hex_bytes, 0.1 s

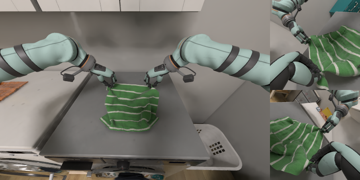R 79 264 325, 0 99 17, -98 -3 18, 1, tips 13 34 104, 18 47 105, 3 49 105. L -118 264 327, 1 99 16, -99 3 -16, 0, tips 13 -37 103, 17 -47 105, 3 -43 103. Base. Head 0 24. Camera 467, 0 67 75, 100 0 0

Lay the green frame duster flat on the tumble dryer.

7B48098707FC7ED7FDFFF80281B7F47FB7F47FB8008008007AF7EF86A800800800FFF800800800800800800800800800800800800800800
